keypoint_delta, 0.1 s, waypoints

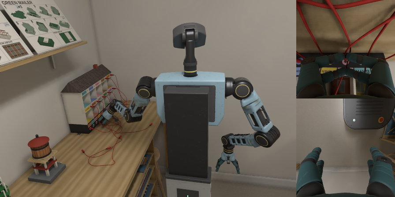R 429 1023 1261, 0 100 0, -96 0 27, 112, tips 19 -66 131, 19 66 131, -19 66 131, -19 -66 131. L -431 807 1643, -67 72 20, -29 0 -96, 2, tips 19 8 109, 19 -9 109, -19 -4 108, -19 5 107. Base. Camera 1681, -3 36 93, 100 8 0

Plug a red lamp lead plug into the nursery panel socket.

R500500500r500500500 L486499503501500506498500497t500487488i500520480m500518481r500482481 B500500500
